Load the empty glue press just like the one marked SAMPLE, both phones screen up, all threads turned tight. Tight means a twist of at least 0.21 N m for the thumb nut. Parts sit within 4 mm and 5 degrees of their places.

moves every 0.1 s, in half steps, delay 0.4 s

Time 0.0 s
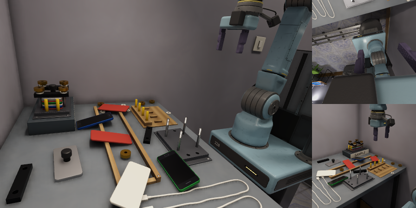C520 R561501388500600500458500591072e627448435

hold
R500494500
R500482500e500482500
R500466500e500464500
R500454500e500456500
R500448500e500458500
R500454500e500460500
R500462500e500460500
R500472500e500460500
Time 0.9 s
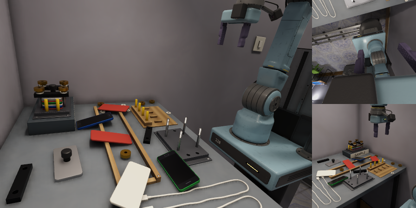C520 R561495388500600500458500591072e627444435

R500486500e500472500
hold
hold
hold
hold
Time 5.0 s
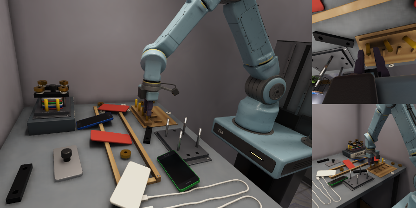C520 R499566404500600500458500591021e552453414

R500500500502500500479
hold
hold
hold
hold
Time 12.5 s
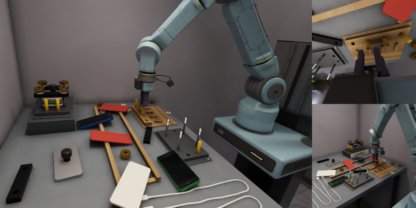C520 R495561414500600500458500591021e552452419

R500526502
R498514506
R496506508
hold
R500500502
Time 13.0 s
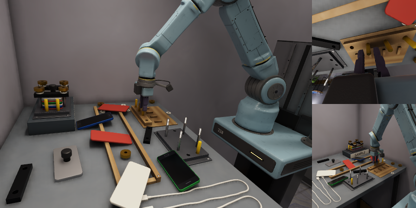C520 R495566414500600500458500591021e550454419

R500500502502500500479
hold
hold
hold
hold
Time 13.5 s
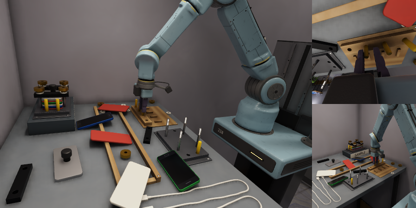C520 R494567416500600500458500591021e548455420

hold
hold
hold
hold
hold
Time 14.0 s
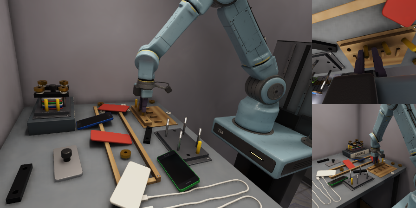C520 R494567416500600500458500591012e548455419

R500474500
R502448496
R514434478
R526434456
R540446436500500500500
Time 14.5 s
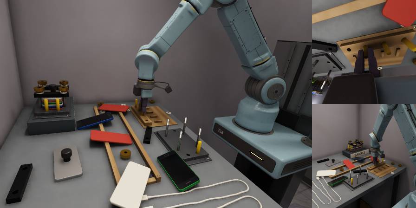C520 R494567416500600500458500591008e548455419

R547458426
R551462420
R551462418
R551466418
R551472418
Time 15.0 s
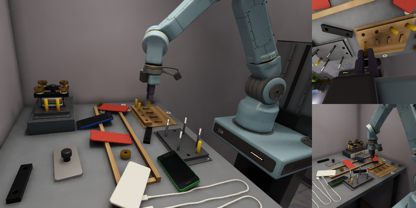C520 R501551405500600500458499591008e560447416

R555480416
R555488414
R553498414
R553510416
R545538428
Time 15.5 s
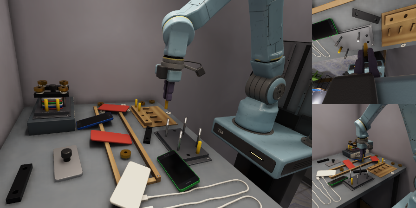C520 R517541381500600501458499591008e575440408

R534564446
R524578462
R514574478
R506562490
R502544498
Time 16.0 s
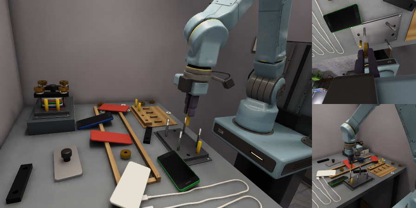C520 R529546362500600501458499591008e578441401

R500522500
R500506500
hold
hold
hold
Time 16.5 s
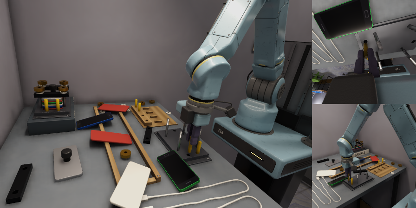C520 R532563357500600500458500591008e571448391

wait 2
R500504500
R500508502
R500512502
R500514500500500502500
R500516500
R500516500
R500510500
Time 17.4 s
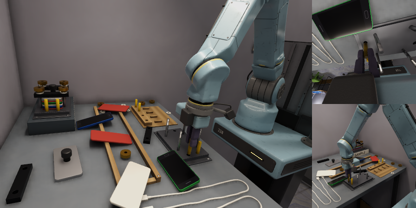C520 R532564357500600500458500591008e570449391

hold
hold
R500500500500500500510
R500500500500500500508
hold
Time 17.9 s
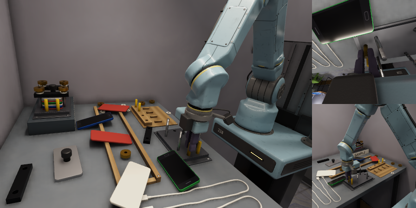C520 R532567357499600500458499591008e569450389

hold
R500500498
R502498496
R502486496
R502466498
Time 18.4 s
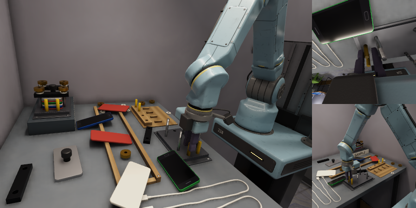C520 R532567357499600500458499591017e569450389

R498444504
R492424514
R478426534
R462448560
R451476578500500498500
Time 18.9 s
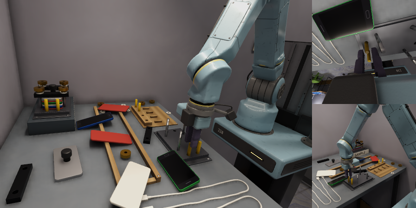C520 R532562357499600500458499591017e571449390

R449492584
R447500588
R447504588
R447506588
R445510588
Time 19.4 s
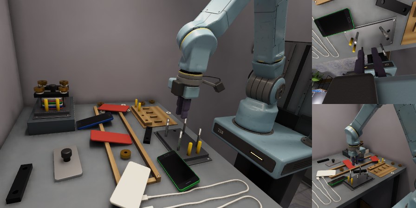C520 R523548371500600500458500591017e575442402

R447512584500500500503
R449514584
R449514584
R447514584
R447516584
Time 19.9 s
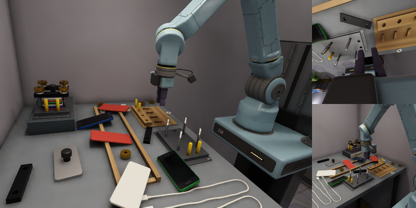C520 R508550395500600500458500591017e567444412

R453520580
R464526560
R480534532
R494530512
R500514502
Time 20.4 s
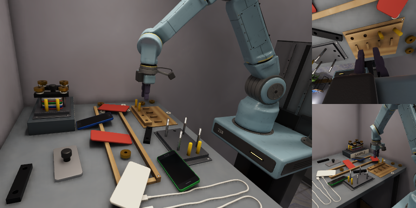C520 R494554418500600500458500591020e556449421

hold
R500500498
hold
hold
hold
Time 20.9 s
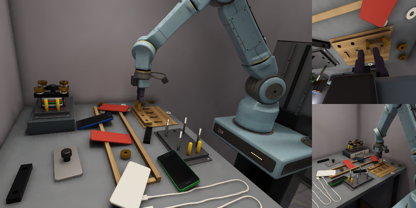C520 R490560425500600500458500591020e549454425

R500514500
R500528500
R500532500
R500528502
R498516506
R496504508
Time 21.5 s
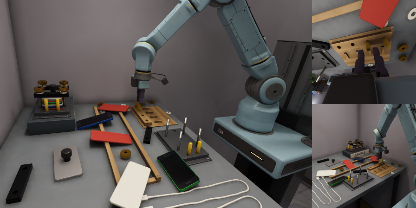C520 R490562425500600500458500591020e549454425

R498500506
hold
R500500500500500500480
hold
hold
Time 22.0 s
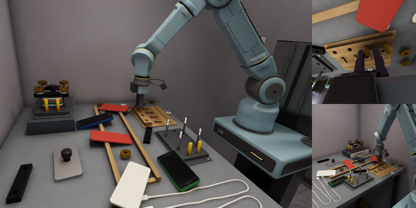C520 R489567426500600500458500591020e546457426

hold
hold
hold
R500472500
R504444496
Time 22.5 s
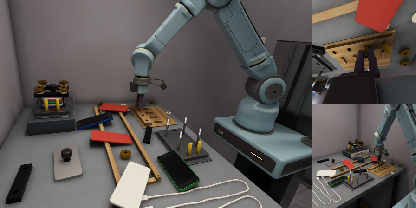C520 R489567426500600500458500591009e546457426

R520436480
R540450460
R560472440
R571492431
R573502427
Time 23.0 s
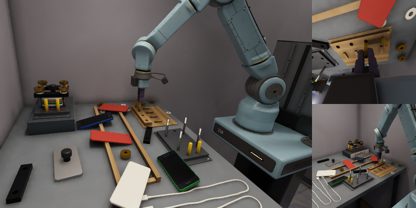C520 R490559425500600500458500591008e549454426

R575502427
R575502427
R573504429
R562516438
R548528454
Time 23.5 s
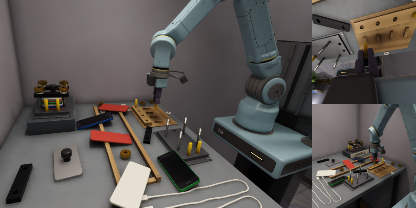C520 R508555408500600500458500591008e563445418

R524534476
R508532492
R502522500
hold
R500500500
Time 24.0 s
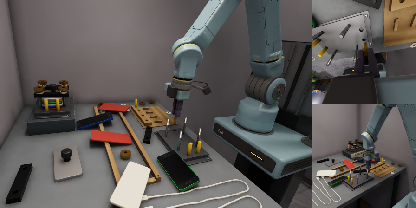C520 R525559392500600500458500591008e570442410

hold
hold
hold
hold
R500504502500500502500
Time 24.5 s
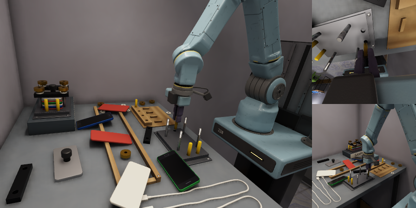C520 R525563391500600500458500591008e568444408

R500508502
R498512500
R498514500
R500516500
R502516500
R500510500
hold
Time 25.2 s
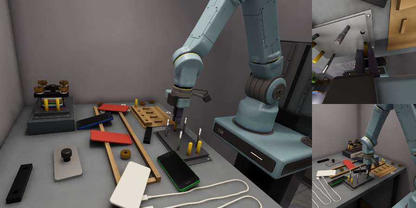C520 R525565392499600500458500591008e567445408

hold
R500500500500500500510
R500500500500500502508
hold
hold
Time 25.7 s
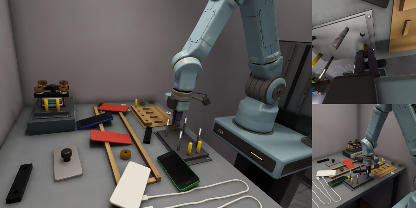C520 R525567392499600500458500591008e564446407

R500498500
R502496496
R502480496
R502454498
R492438510
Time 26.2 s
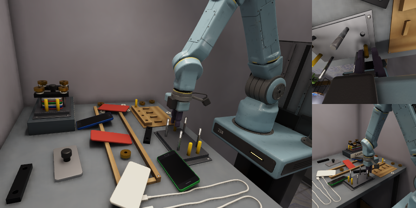C520 R525567392498600500458499591017e565446407

R472440528
R454460550500500498500
R441482566
R433498573
R431502573
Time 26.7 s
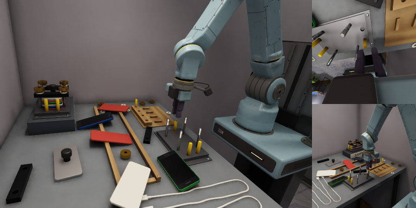C520 R524557393498600500458499591016e571442410

R433502575500500500503
R433502575
R433502575500500498500
R431502575
R435508572
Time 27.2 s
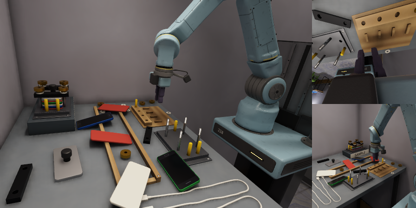C520 R507553411499600500458500591017e565444418

R446518560
R464526540
R482532518
R496528504
hold
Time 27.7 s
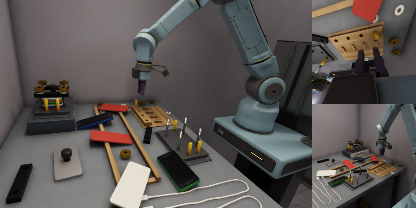C520 R489554431500600500458500591020e553451428

hold
R500500500
hold
R500500500
hold
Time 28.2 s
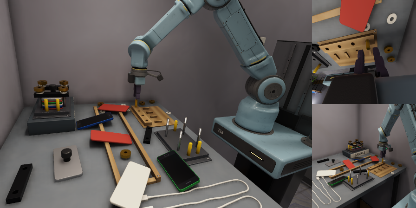C520 R485560435500600500458500591020e546456430

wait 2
R500514500
R502526500
R502530500
R500526500
R498516504
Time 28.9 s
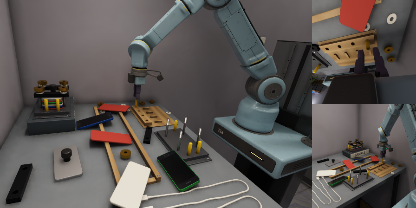C520 R485561435500600500458500591020e547456430

R496506508
R498500508
hold
hold
R500500500500500500480
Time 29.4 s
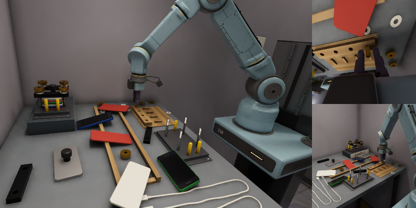C520 R485567436500600500458500591020e543459431

hold
hold
hold
hold
hold
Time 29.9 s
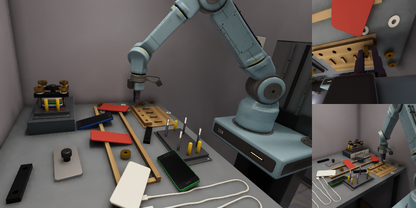C520 R485567436500600500458500591012e543459431

R500472500
R502444496
R516436476
R530450454
R543470434
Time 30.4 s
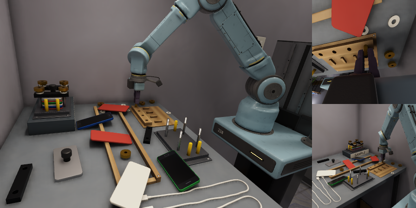C520 R485567436500600500458500591008e543459431

R553490422
R557502416
R557502414
R557500416
R557502414
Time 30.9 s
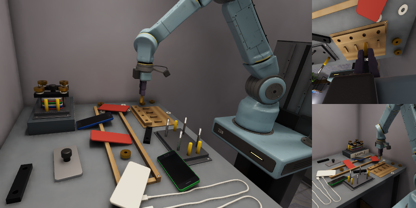C520 R492554425500600500458500591008e554450426

R557502416
R555506420
R547518432
R532530452
R516536474
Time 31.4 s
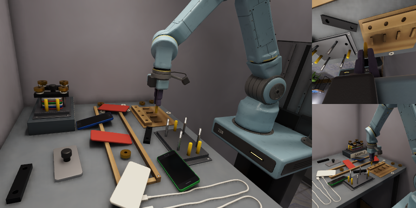C520 R508554402500600500458500591008e563445416

R506534492
R500520500
hold
R500500500
hold
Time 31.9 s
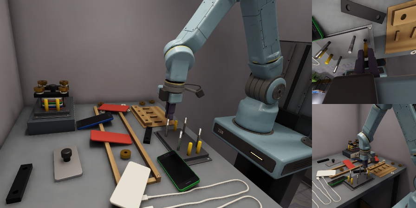C520 R518561388500600500458500591008e565446407

hold
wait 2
R500504500
R500506500
R500512500
R500516502
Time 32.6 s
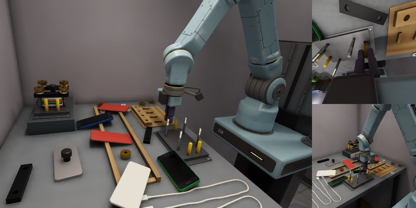C520 R518563388500600500458500591008e564447407

R500516500
R500514500
R500510500
hold
hold
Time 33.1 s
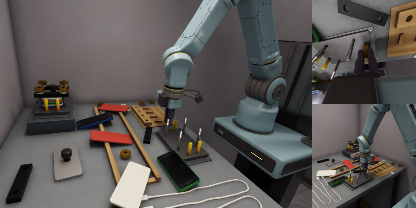C520 R518565388500600500458500591008e562448406

R500502500500500500510
R500502500500500500508
hold
hold
R502498498
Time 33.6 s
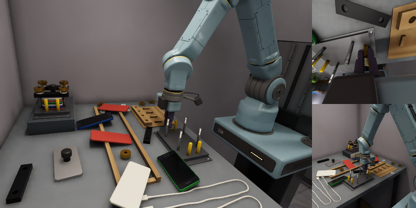C520 R518567388500600500458500591008e561449405

R502496496
R502480496
R500454498
R486440508500504500500
R460442524502512500500
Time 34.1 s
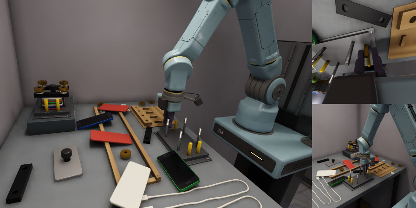C520 R518567388500600500458500591017e561449405

R434464537504520498510
R418490545504526496500
R408508553504530494518
R404514555504530494500
R406512555504528494517
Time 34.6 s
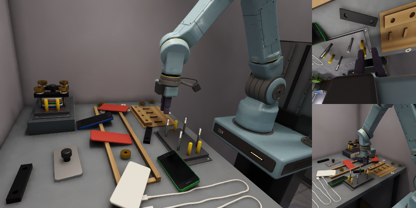C520 R512555391500600501464499593017e566445409

R406512555504528496500
R408512553504530496516
R406514553504530494500
R414520549504526496512
R426528543502524496500
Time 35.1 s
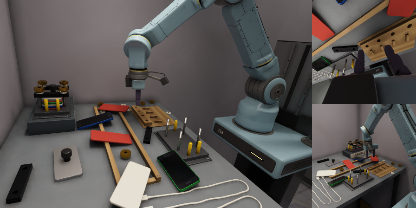C520 R487556405507600504490497599049e550455410

R450532528500516498500
R476538514500508500500
R494530504
R500514500
hold
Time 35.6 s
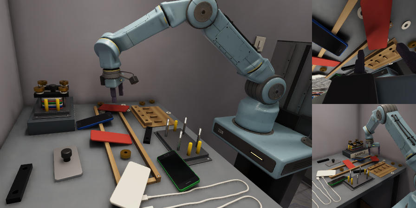C520 R464562418512599505515494599068e532474414

hold
hold
hold
hold
hold
R502514502500498502500
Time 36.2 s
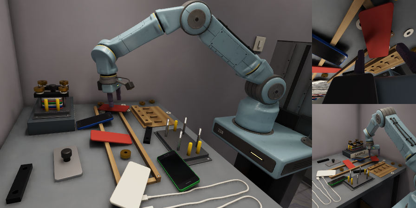C520 R462567419512599504517494598068e528479415

R506526502498496504500
R506528502
R502520502
R502512506
R502504510
hold
R500500502
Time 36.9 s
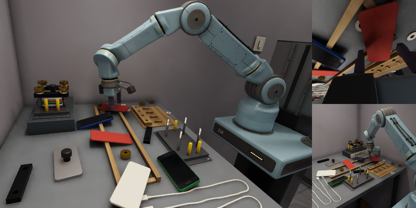C520 R463572420511599504515495599068e528480416

R500500500500500500479
hold
hold
hold
hold
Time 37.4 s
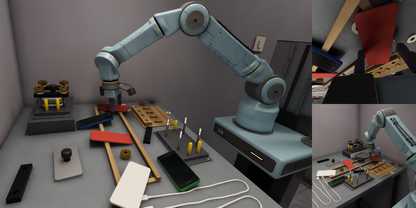C520 R463573421510599504515495599068e528480416

hold
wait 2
R500488500
R504476498500502500500
R524464480500510502500
R546458458500522502500
